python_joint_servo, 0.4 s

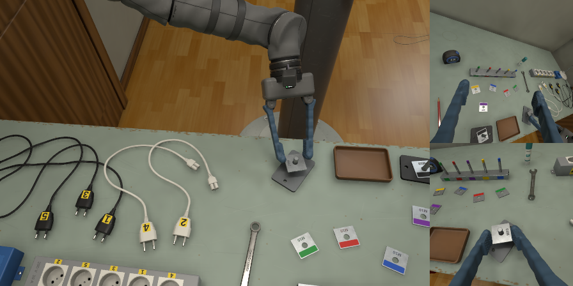R joints 79 20 -121 123 34 -86 -51, 465 33 831, 68 33 -66, 45 -90 0, 38. L joints -17 62 32 135 94 -75 -126, 475 363 1058, 73 -34 -59, -12 -92 37, 124. Camera 861 49 1468, -49 -24 -84, -34 94 -7
right.servo_j([1.387, 0.347, -2.120, 2.149, 0.585, -1.501, -0.883])
right.gripper.move(0.038)
left.servo_j([-0.290, 1.079, 0.556, 2.360, 1.649, -1.316, -2.193])
left.gripper.move(0.124)

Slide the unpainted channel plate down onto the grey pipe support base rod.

right.servo_j([1.354, 0.332, -2.152, 2.102, 0.527, -1.475, -0.866])
right.gripper.move(0.028)
